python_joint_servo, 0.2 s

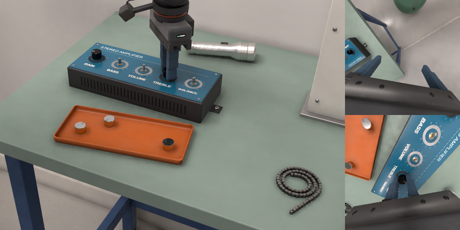R joints -63 143 33 92 115 -52 36, 840 -345 70, 0 0 -100, 0 100 0, 21. L joints 136 17 -140 119 123 -47 68, 641 36 226, 0 0 -100, 0 100 0, 110. Torso joints 707. Camera 508 -1171 616, 31 74 -60, 93 -36 3
right.servo_j([-1.101, 2.492, 0.583, 1.614, 2.000, -0.907, 0.626])
right.gripper.move(0.021)
left.servo_j([2.371, 0.302, -2.439, 2.072, 2.151, -0.828, 1.193])
left.gripper.move(0.110)
torso.move(0.707)

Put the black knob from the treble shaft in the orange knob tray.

right.servo_j([-1.086, 2.489, 0.585, 1.620, 2.002, -0.919, 0.627])
right.gripper.move(0.000)
left.servo_j([2.372, 0.303, -2.439, 2.074, 2.150, -0.826, 1.194])
